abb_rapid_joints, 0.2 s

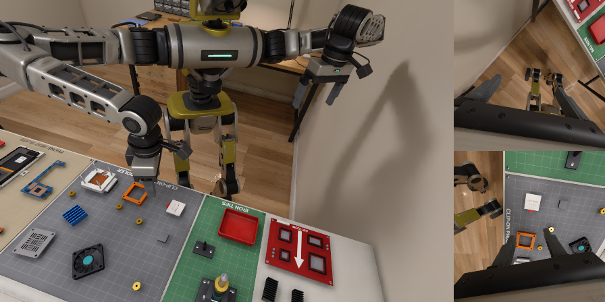R joints 111 59 -115 119 -84 79 -19, 383 -244 104, 0 0 -100, 97 -24 0, 56. L joints 129 62 -101 124 -61 100 -117, 319 231 260, 0 0 -100, -1 -100 0, 110. Torso joints 382. Base. Camera 741 -228 571, -64 31 -70, 32 94 13
T_ROB_R: MoveAbsJ [111.3,59.0,-115.3,118.6,-83.7,79.2,-19.3], vmax, fine, tool0;
T_ROB_R: g_MoveTo 55.9;
T_ROB_L: MoveAbsJ [129.5,61.6,-100.7,123.9,-61.0,99.7,-117.4], vmax, fine, tool0;
T_ROB_L: g_MoveTo 110.0;
Set_torso [382.1];
Set_base [0.0,0.0,0.0];

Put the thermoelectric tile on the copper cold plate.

T_ROB_R: MoveAbsJ [108.7,50.9,-114.0,113.1,-82.6,77.3,-1.0], vmax, fine, tool0;
Set_base [-0.1,0.0,0.0];
